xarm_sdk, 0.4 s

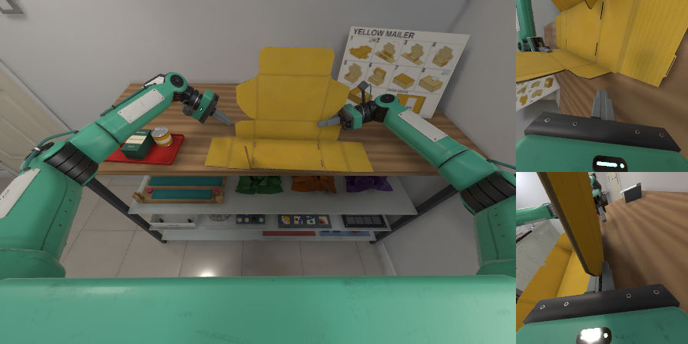R 683 -233 932, -1 96 -28, 97 -5 -22, 3. L 722 110 911, -4 -78 -62, 3 62 -78, 0. Base. Head 0 52. Camera 131 -1 1356, 61 0 -79, -1 -100 0
right.set_servo_cartesian([682.6, -232.5, 931.7, -142.1, -69.3, 50.8])
right.set_gripper_position(22)
left.set_servo_cartesian([722.2, 110.1, 911.4, -128.6, -0.4, 177.1])
left.set_gripper_position(0)
base.move(0.0, 0.0, 0.0)
head.move(-0.3, 52.0)

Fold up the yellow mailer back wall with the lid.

right.set_servo_cartesian([682.1, -231.9, 930.5, -142.6, -69.5, 51.5])
right.set_gripper_position(2)
left.set_servo_cartesian([709.8, 86.8, 902.7, -128.5, -0.4, 177.1])
left.set_gripper_position(1)
base.move(0.1, 0.0, 0.0)
head.move(-0.4, 52.0)
